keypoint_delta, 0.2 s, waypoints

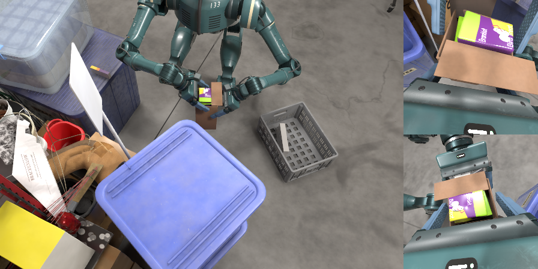R 31 1071 800, 70 71 0, 0 0 -100, 110. L 66 1131 800, -75 66 -1, 0 1 100, 98. Camera 1703, 1 87 50, 100 -1 0

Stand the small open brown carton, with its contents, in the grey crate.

R460458501501501495501500504 L542531501498499493500499502
